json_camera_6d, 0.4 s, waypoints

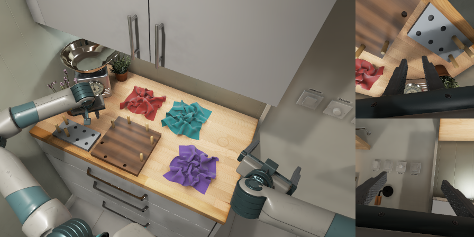R 297 118 803, 53 -23 81, -77 -54 35, 128. L -385 -8 1190, -18 31 94, -93 25 -26, 35. Base. Camera 1092, 6 -61 -79
{"right": {"position": [0.297, 0.118, 0.803], "rotation": [-0.356, 0.811, 0.465, -0.767, -0.538, 0.350], "gripper": 0.128}, "left": {"position": [-0.385, -0.008, 1.190], "rotation": [0.312, 0.918, -0.243, -0.934, 0.249, -0.256], "gripper": 0.035}, "base": [0.000, 0.000, 0.000]}

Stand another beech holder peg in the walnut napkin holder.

{"right": {"position": [0.298, 0.118, 0.804], "rotation": [-0.358, 0.810, 0.465, -0.766, -0.539, 0.349], "gripper": 0.128}, "left": {"position": [-0.500, 0.021, 1.175], "rotation": [0.313, 0.918, -0.244, -0.932, 0.248, -0.263], "gripper": 0.035}, "base": [0.000, 0.000, 0.000]}
